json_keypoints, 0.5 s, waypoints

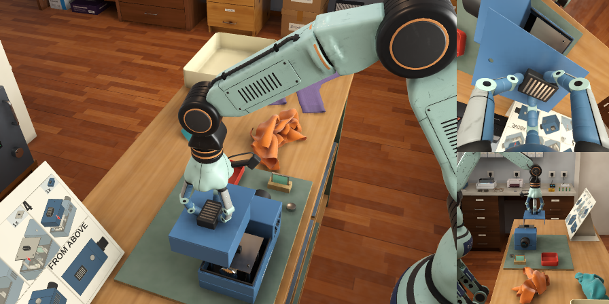R 459 102 1013, -1 -1 -100, -11 99 -1, 39, tips 0 -25 145, 26 14 146, -24 13 146. Base. Camera 136 634 1679, 36 -68 -64, -89 -45 -2
{"arm": {"points": [460.3, 103.2, 1132.6, 462.2, 73.2, 1012.8, 455.8, 131.4, 1012.4], "thumb": [0.0, -25.4, 145.4], "index": [25.8, 13.7, 146.1], "middle": [-24.2, 12.7, 146.1]}, "base": [0.0, 0.0, 0.000]}

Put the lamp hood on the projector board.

{"arm": {"points": [562.6, 136.2, 1108.8, 564.1, 113.6, 988.9, 559.3, 157.3, 988.7], "thumb": [0.0, -8.9, 138.2], "index": [-0.2, 2.7, 133.1], "middle": [1.8, 1.7, 133.1]}, "base": [0.1, 0.0, 0.000]}
